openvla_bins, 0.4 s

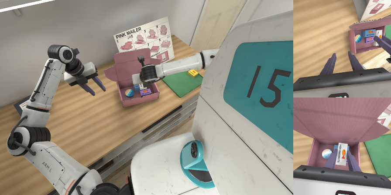R -29 -95 814, -16 2 99, 97 -19 16, 39. L -252 -35 709, 21 47 86, 93 -38 -3, 50. Base. Camera 744, 3 -54 -84

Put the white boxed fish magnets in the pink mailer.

71 151 136 127 123 120 1 128 128 128 128 128 128 100 128 128 128
